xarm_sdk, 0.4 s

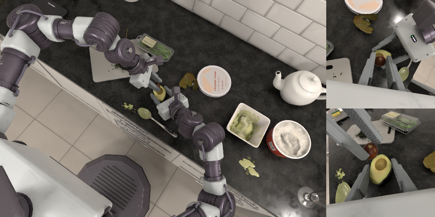R 535 -7 18, 36 78 -51, 90 -43 -1, 54. L 536 -6 71, 22 -53 -82, -92 -39 0, 26. Camera 234 -170 789, 31 13 -94, 55 -84 6
right.set_servo_cartesian([534.9, -6.8, 17.5, -179.2, -59.6, 64.1])
right.set_gripper_position(441)
left.set_servo_cartesian([535.8, -6.2, 71.0, 179.9, -34.9, -67.2])
left.set_gripper_position(213)

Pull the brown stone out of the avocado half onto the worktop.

right.set_servo_cartesian([534.7, -6.8, 17.8, -179.4, -59.7, 64.2])
right.set_gripper_position(363)
left.set_servo_cartesian([520.8, 15.2, 69.2, 179.9, -35.1, -63.3])
left.set_gripper_position(158)
